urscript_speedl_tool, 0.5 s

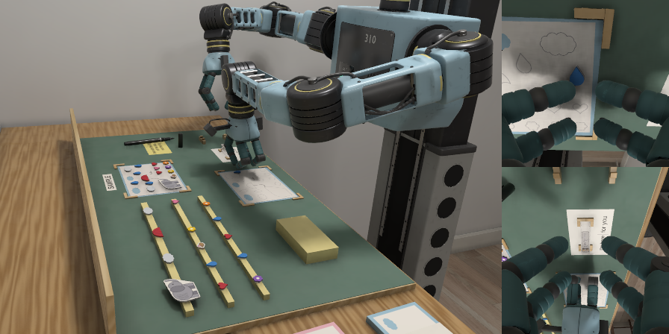R -60 319 1219, 10 97 -24, 93 0 38, 28, tips 19 -22 131, 19 22 131, -19 22 131, -19 -22 131. L 7 430 1058, 9 99 4, -40 0 92, 13, tips 19 15 109, 19 -15 109, -19 -15 109, -19 15 109. Base. Camera 451, 2 37 93, 100 -5 0

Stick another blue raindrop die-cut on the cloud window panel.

speedl(in_tool([-0.001, 0.000, 0.000, 0.00, 0.00, 0.00]), a=5) # right
rq_move(191) # right
set_thumb([0.000, 0.000, 0.000]) # right
set_index([0.000, 0.000, 0.000]) # right
set_middle([0.000, 0.000, 0.000]) # right
set_ring([0.000, 0.000, 0.000]) # right
speedl(in_tool([0.122, -0.226, -0.052, 0.00, 0.03, 0.03]), a=5) # left
rq_move(224) # left
set_thumb([0.000, 0.000, 0.000]) # left
set_index([0.000, 0.000, 0.000]) # left
set_middle([0.000, 0.000, 0.000]) # left
set_ring([0.000, 0.000, 0.000]) # left
set_base([0.000, 0.000, 0.000])
